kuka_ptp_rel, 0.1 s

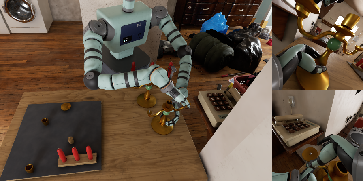R joints 64 45 -44 95 70 -70 99, 611 -71 181, 8 61 -79, 99 -15 -1, 45, tips 13 0 105, 13 78 106, 5 36 62. L joints 69 18 -79 55 31 13 113, 585 -138 51, -14 -95 -26, -99 15 1, 32, tips 13 -15 105, 18 -59 105, 4 -60 105. Torso joints 260. Base. Camera 884 -623 790, -53 47 -71, 61 79 7

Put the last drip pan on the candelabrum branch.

R: PTP_REL {A1 -1.26, A2 3.94, A3 1.72, A4 2.40, A5 4.06, A6 0.64, A7 -3.17}
R: GRIP(45.6)
L: GRIP(16.7)
